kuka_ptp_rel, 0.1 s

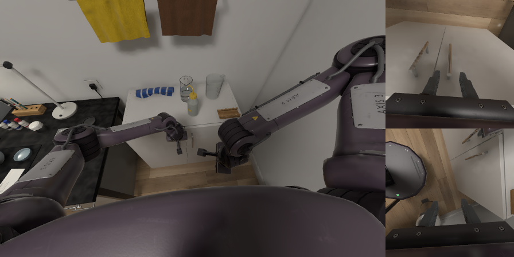R joints 102 34 -126 142 -67 -30 112, 302 -140 484, 26 0 -97, 95 -18 25, 48. L joints 60 19 -95 78 -55 -41 139, 509 38 331, 34 1 -94, -2 100 0, 41. Torso joints 791. Base. Camera 125 -9 1039, 54 -6 -84, -11 -99 0

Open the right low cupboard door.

L: PTP_REL {A1 -0.52, A2 -0.86, A3 -0.39, A4 -2.31, A5 1.53, A6 0.72, A7 -1.46}
